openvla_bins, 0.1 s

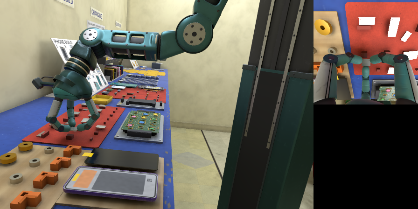R -226 69 583, -9 96 25, 53 -17 83, 22, tips 0 -19 136, 17 10 137, -16 10 137. Base. Camera 262, 9 -96 -25

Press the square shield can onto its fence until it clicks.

143 123 132 128 128 128 11 128 128 128 128 128 128 128 128 128 128 128 128
